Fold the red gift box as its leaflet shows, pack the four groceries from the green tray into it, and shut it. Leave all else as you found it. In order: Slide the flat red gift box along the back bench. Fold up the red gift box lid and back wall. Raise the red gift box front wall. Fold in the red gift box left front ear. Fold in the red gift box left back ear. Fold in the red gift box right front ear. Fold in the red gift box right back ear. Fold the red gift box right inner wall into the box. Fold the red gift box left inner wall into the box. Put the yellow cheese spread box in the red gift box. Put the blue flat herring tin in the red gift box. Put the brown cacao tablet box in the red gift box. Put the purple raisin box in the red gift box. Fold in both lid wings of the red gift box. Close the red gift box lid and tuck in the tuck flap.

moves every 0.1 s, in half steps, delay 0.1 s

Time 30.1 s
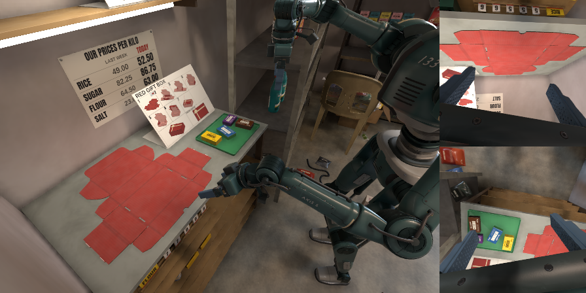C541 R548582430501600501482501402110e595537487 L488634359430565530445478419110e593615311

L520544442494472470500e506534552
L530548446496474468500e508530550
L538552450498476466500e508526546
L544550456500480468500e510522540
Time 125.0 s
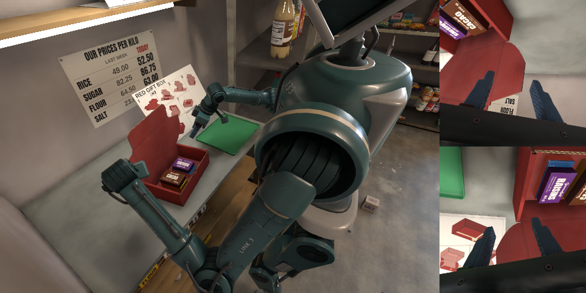C541 R466638440445583502495499400056e560619470 L423626367467571563412500453056e493628296

R442446537499450523500
R430446526498452520500
R450462515497468511500
R482486503499488504500
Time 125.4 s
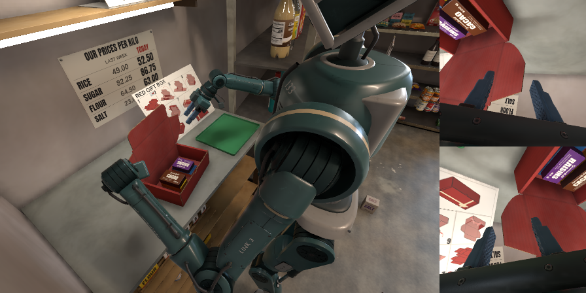C541 R457627449434572480529500404056e562611477 L423626367467571562412500453056e493628296

hold
R502502499
hold
hold
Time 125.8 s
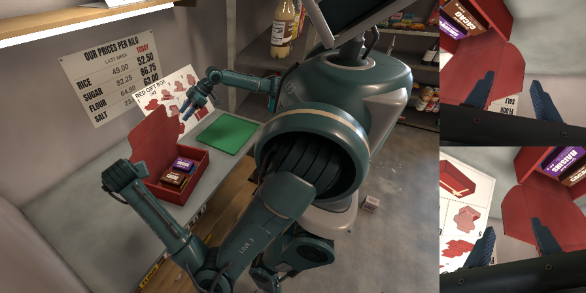C541 R454625449434571476534500406056e560610478 L423626367467571562412500453056e493628296

hold
R501502502
hold
hold
hold
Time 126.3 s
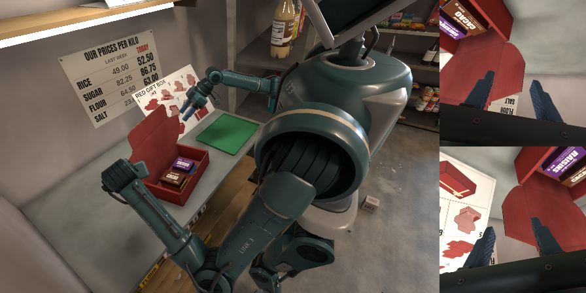C541 R454626449434571476534500406056e561610478 L423626367467571562412500453056e493628296

R486518494 L490516516500502500500
R469536487 L478532532500504500500
R459546483 L471542540500504500500
R464542486500500500482 L474538537500504500482
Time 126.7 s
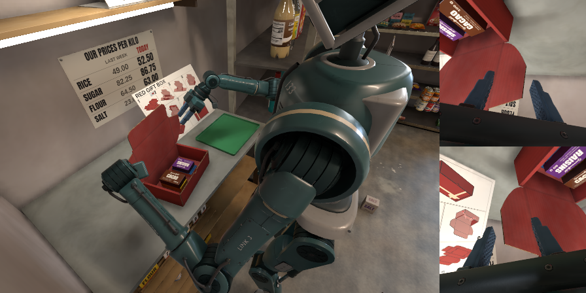C541 R450631448434571476534500406056e558612476 L420630371468571563411500454056e492628298

R480526489 L484528528
R498510492500500500470 L494514514501502502469
R509500495 L505506503
R517500493500500500474 L513502496500500500474
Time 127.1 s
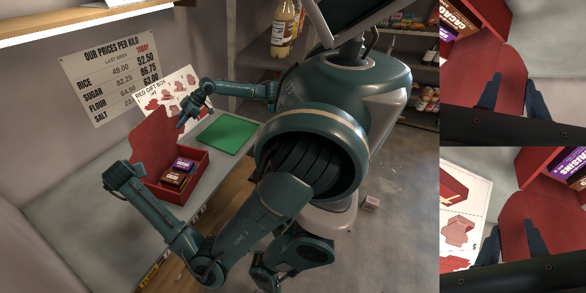C541 R447635446434571476534500406030e555613472 L417635376469571564410500456031e491628303

R521500487500502500500 L522502495
R524500489500506500482 L523502493500496500500
R520500492502512499500 L522502489498490501500
R520500498502518499500 L524500489498486501500
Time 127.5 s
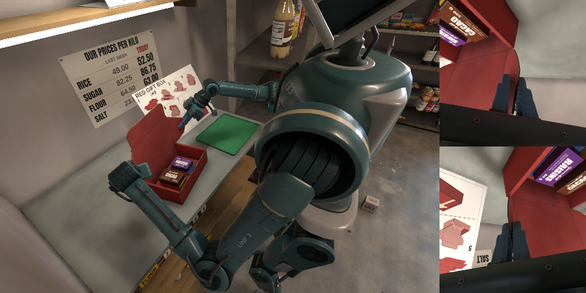C541 R451635442433570476533499406002e558615473 L422635376469570564410501456011e493629301

R515500500502514499500 L515500489498488501500e514504485
Le499492475
L496502495498496501495e488482466
R502500501504512499500 L503502497498488499495e495488476
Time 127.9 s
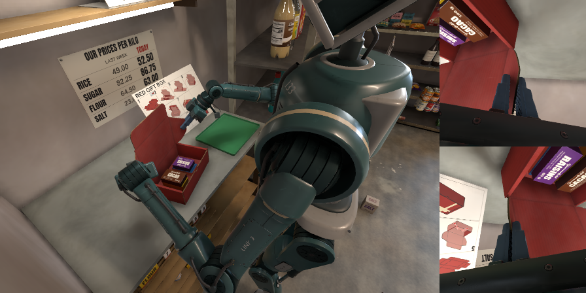C541 R453635441432570480528499404002e560617472 L425635375465570562413500451011e496630298

R508500491504524499500 L513502502498476499495
R509502487502536499500 L515502502498464501500
R507502483501544498500 L519502507498458501500
R504502480501548498500 L517502509498450501500
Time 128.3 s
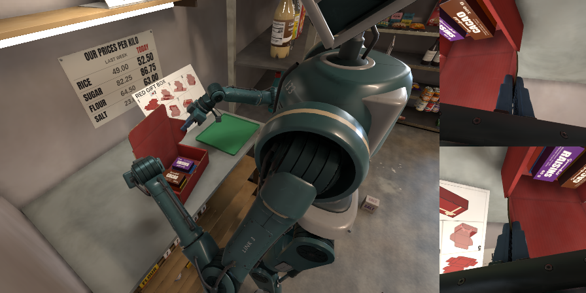C541 R454635438429570492510500401002e560619469 L428635377456570556422500438004e497630297

R502502480501552498500 L516502510498444499500
R500504479501554498500 L512502513499442498500
R498504480501554496500e452512439 L509502514500442500500
R505510482505540509500 L513508509505454511500
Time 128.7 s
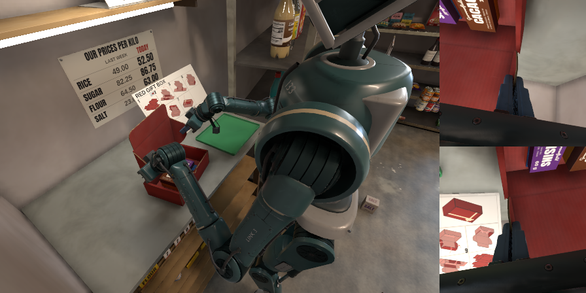C541 R454635434431570520472500404002e554625458 L431635380439571536450501414004e503636307

R517520486513520527500 L521516500513472527500
R527528487519506542500 L526524490517486543500
R530534489523500547500 L527528485520492550500
R527538492523500547500 L524532484520496552500
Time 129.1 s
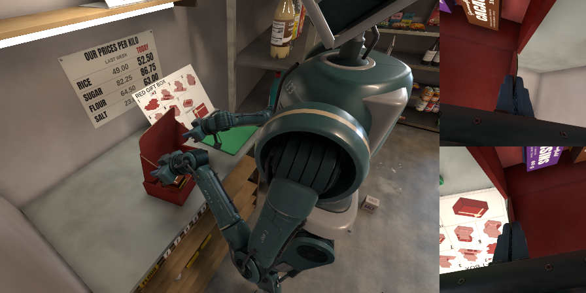C541 R457637431423554534459499409002e559631452 L435638380422556530465501406003e516640308

R525538494523500547500e567522494 L523532487520498552500
R522536495519500540500e548516492 L522528489518498545500
R516530497516502531500e530510489 L515522493513498536500e590500527
R512526498511502524500 L508518493511498528500e567498534
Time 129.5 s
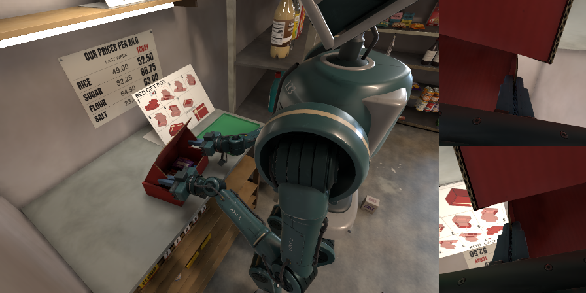C541 R462645428409516538461497408002e573635451 L441645378408517535465502406003e539641302

R510526499511502522500 L506520494510498524500e537498520
R508522500509502516500 L507516496508498519500e509498501
R504514501505502509500 L503508497505500511500e498498494
L501500498
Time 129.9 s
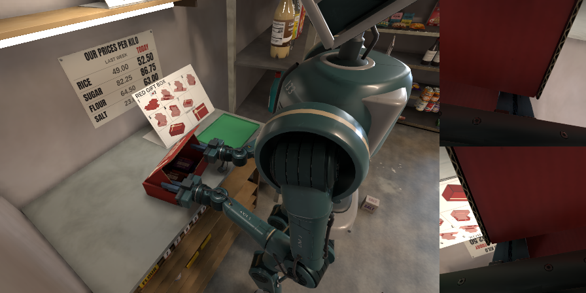C541 R464648428408501539461497408002e575637449 L442649377406502535465502406003e547641305

L499498498500498500500
hold
hold
R501506504501502498514
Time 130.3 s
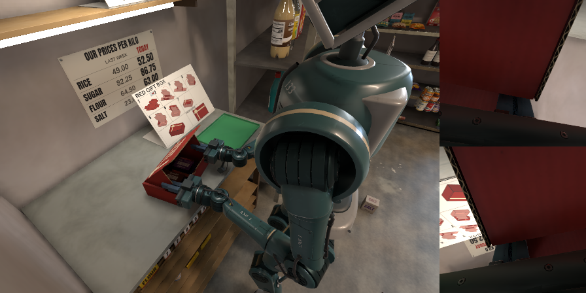C541 R464648428408500539461497408002e575636449 L442649377407500536464502407003e547641305

hold
hold
R500502500
R517502493
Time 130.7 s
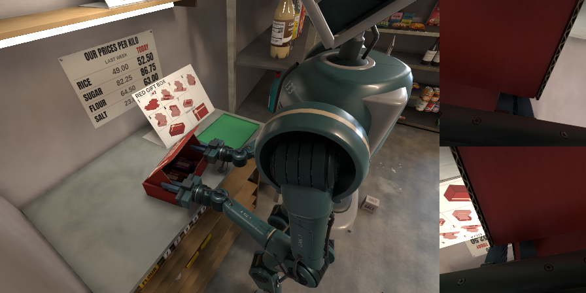C541 R464649428408501540460498408016e575637449 L442649377406500535465502406003e547641306

R551502476
R576500475503498495504
R578494495507496483500
R561484527513494467521
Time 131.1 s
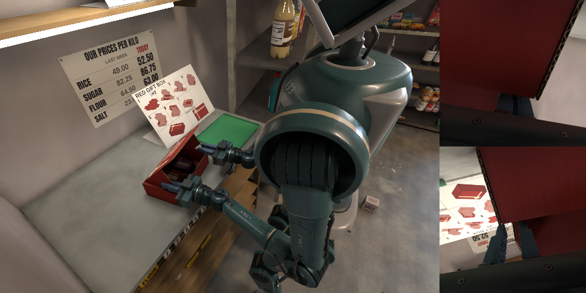C541 R475649425408503539461500408020e582637449 L442649377406500535465502406003e547641306

R539474557520492450500e530460577
R516462566527486439500e497446591
R489444558535478437500e459438592
R469434543540470440500e429434581
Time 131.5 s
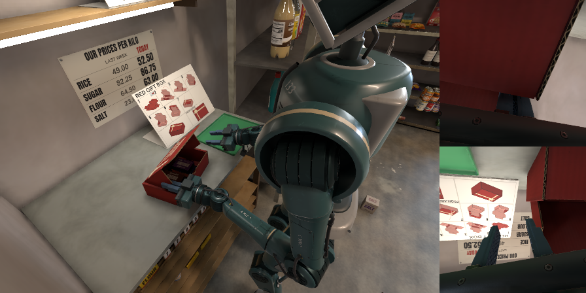C541 R482644434410527535470523407040e589630463 L442649377406500535465502406003e547641306

R461428537544466438500
R462428533544466440520
R463424522544464445500
R468422504542464452500
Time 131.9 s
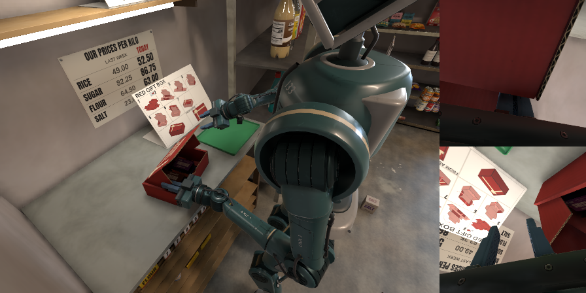C541 R474628443423557528513558420046e572615478 L442649377406500535465502406003e547641306

R471414486540460459500
R472416471537460464500
R471418461534460469500
R470430449530464474518
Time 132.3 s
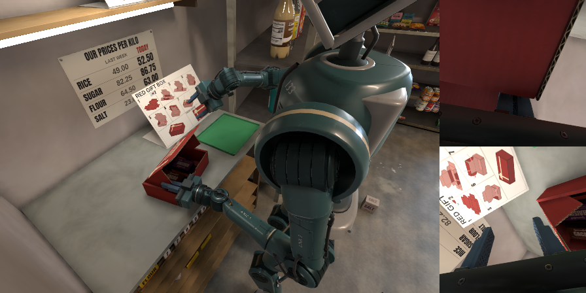C541 R469613441432569526547568444060e553600480 L442649377406500535465502406003e547641306

R467448439524472482500
R464468425518482490500
R463490415512490498500
R461502407507494504500
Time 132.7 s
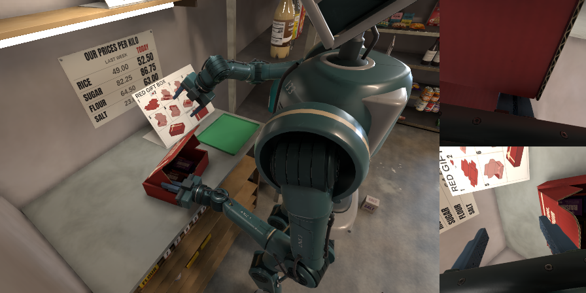C541 R461601426437573526566568470078e535590473 L442649377406500535465502406003e547641306

R460508404504496507500
R470506421504498505500
R484504455
hold
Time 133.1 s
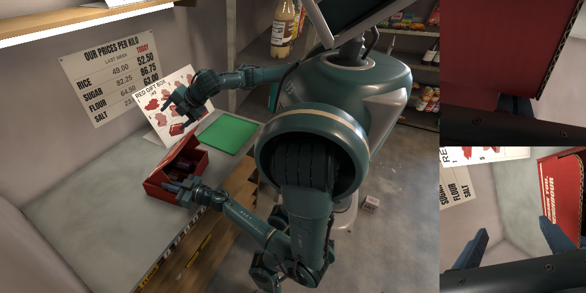C541 R454603409434570527565572474078e523589459 L442649377406500535465502406003e547641306

hold
hold
hold
R511524496499500498500e506508505
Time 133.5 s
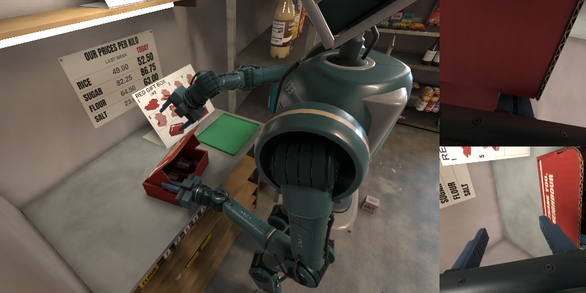C541 R454603409434570527565572474078e523589457 L442649377406500535465502406003e547641306

R524550490499500496500e512522505
R531564486499500496500e516532504
R531562486497500497500
R526564490496500493500
